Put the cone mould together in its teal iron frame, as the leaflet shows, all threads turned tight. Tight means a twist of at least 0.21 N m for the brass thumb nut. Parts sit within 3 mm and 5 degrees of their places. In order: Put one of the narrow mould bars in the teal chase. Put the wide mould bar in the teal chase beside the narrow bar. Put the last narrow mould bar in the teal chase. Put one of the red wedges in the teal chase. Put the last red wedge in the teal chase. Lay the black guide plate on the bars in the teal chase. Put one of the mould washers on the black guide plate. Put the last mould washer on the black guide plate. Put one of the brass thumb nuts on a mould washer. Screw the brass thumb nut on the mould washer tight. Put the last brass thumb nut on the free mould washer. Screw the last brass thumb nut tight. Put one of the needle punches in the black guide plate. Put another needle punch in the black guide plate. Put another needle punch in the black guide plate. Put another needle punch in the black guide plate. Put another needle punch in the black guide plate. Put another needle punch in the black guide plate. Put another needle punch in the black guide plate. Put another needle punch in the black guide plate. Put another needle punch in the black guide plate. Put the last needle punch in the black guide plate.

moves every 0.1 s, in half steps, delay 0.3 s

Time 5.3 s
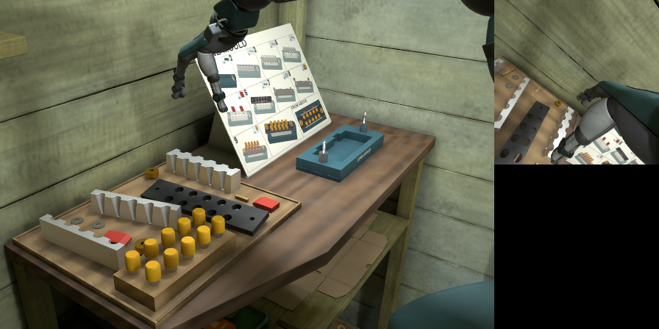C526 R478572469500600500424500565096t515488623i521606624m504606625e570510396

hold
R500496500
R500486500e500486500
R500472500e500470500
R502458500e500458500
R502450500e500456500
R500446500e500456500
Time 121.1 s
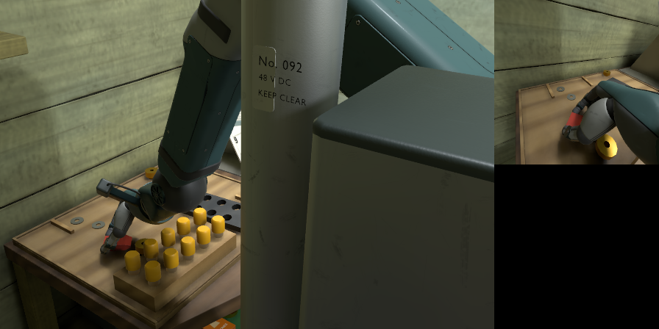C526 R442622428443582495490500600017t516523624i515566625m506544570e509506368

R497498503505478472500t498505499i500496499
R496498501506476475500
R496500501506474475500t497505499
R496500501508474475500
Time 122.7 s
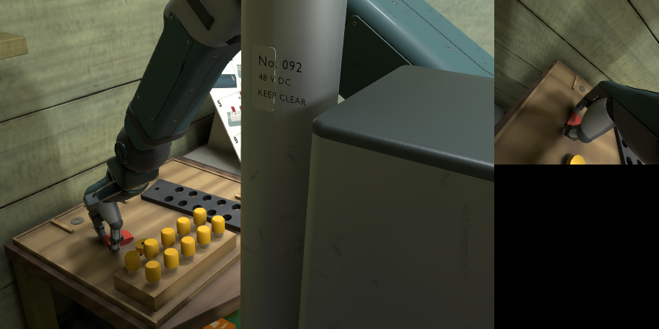C526 R441621428500600500429500571015t516525625i515567625m506544567e508506366

R497500495519470488500
R497502495519472490500
R499502494519474490500
R499502496514480493500
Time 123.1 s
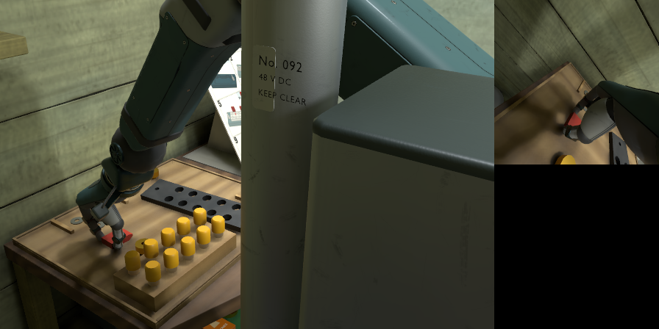C526 R441621428508599513416500554015t515525624i515567625m506544567e507506366

hold
R500500498500498498500
Rt501504500
hold
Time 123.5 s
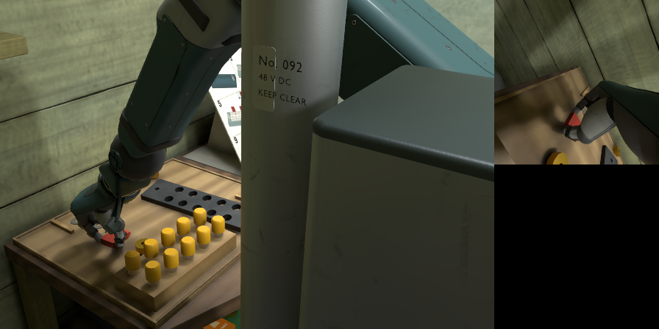C526 R441621428511595528407500537015t515524624i515566625m506544567e507505365

Rt501506499i500495498
Rm500500499
R500488500t501506499i501494499
R500468500i501494499
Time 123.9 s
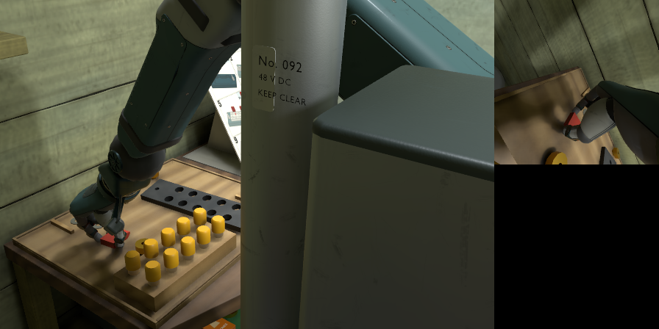C526 R441621428511595528407500537015t515525624i515567625m506544567e506505365

R507448506500504502500
R518438519497510503500
R535446533494518507500t501508498i501492498m500501498
R552466547493526511500t500509498
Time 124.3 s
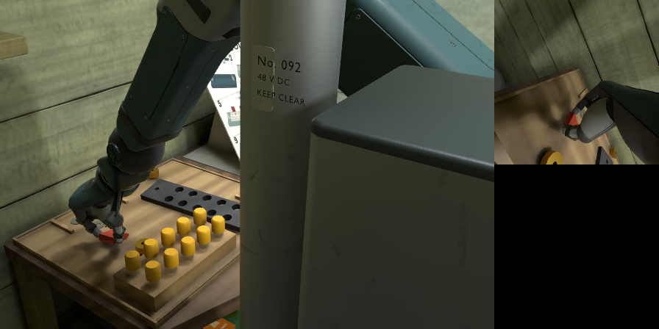C526 R441617428511595528407500537015t516525624i515566625m506544567e507503364

R564484558493532513500t500506499i501495499m500501498
R566492561493532513500t499499502i499502502m500499509
R542496539494520507500t499498502i499502502m500499510
R517498514t499500501i499501501
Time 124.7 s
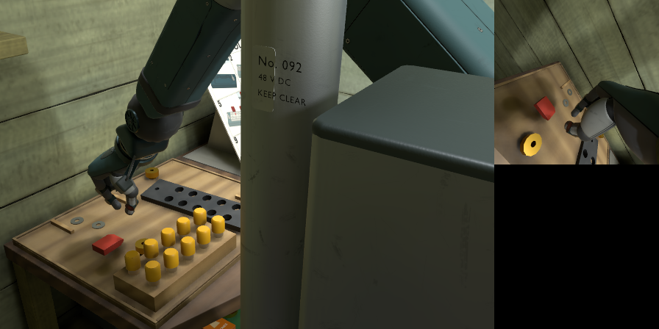C526 R449608435510597523414497551004t516533623i516559623m506544565e513497363

Rt499504500i500496500
Rt500505500
R500500500500500500500t500505500i500496500
Rt500504500i500496500
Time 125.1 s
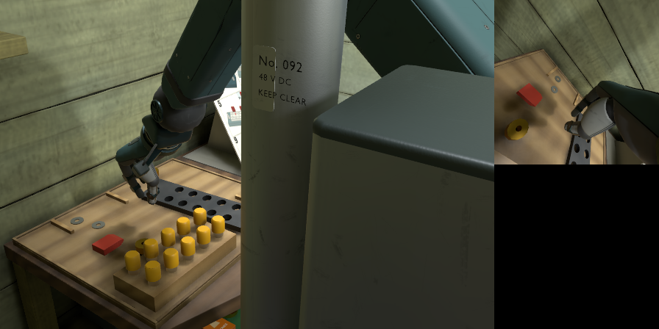C526 R456607442508598519421495561004t515533624i516560625m506543574e517497366

Rt500504500i501496500
Rt500501500i500499500
R495500495t500484500i499516500
R489502487498498500500t500480500i499520500
